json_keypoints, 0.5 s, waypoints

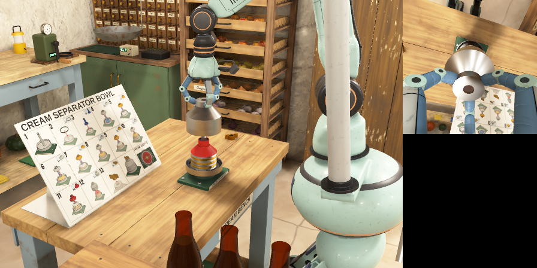R 335 121 1067, 1 0 -100, 26 97 0, 42, tips 0 -30 134, 24 14 132, -26 15 132. Base. Camera -255 1167 1480, 46 -80 -39, -87 -50 0
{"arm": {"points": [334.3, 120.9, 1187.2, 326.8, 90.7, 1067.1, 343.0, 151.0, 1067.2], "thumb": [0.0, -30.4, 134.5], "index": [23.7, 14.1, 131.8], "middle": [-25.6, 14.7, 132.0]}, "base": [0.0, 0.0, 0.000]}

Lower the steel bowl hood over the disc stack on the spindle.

{"arm": {"points": [335.4, 125.0, 1129.0, 329.1, 99.6, 1009.5, 341.7, 145.4, 1008.6], "thumb": [0.0, -13.5, 125.6], "index": [5.7, 3.1, 120.7], "middle": [-5.6, 3.3, 119.5]}, "base": [-0.2, -0.2, 0.000]}
